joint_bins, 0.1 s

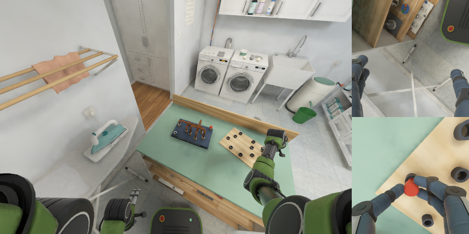R joints 39 29 66 -32 -69 -127, 521 -643 908, 0 0 -100, -4 100 0, 15, tips 0 -17 144, 12 14 146, -12 16 146. L joints 1 -53 141 0 -102 2, 181 224 912, 44 3 -90, -90 -5 -44, 126, tips 0 75 145, 12 -74 147, -12 -74 147. Torso joints 706. Base. Camera 111 1 1711, 68 2 -73, 4 -100 0

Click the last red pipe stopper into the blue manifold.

128 128 128 128 128 128 0 128 128 128 128 128 128 128 127 128 128 128 128 128 128 128 255 128 128 128 128 128 128 128 128 128 128 128 128 128
